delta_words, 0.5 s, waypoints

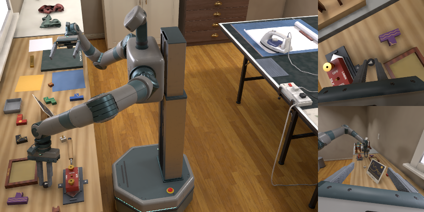R -548 934 1790, -5 23 -97, -99 11 8, 128. L -499 1187 1059, -4 95 -30, -99 0 13, 28. Base. Camera 2016, 0 58 81, 100 -1 0

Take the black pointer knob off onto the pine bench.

R right 0 tipaway 0 L left 1 down 12 tipaway 0 close 5 B500500500
